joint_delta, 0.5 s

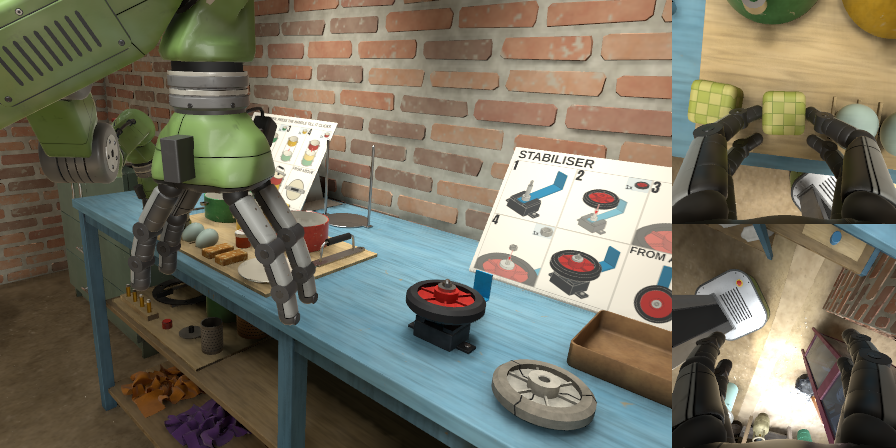R joints -13 -53 93 78 113 158 147, 367 -123 219, 2 4 -100, 93 -38 1, 126, tips 18 -74 147, 18 74 147, -18 74 147, -18 -74 147. L joints 97 -19 43 72 45 -99 74, 91 620 30, 21 27 -94, 77 -64 -1, 44, tips 18 29 147, 18 -31 147, -18 -33 147, -18 36 146. Torso joints 757. Base. Camera 449 -507 396, 4 95 -29, 100 -3 4

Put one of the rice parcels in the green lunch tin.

R501499501500500500499500 L500470570526544409560485t500494498i500505499m500503500r500499501 B500500500
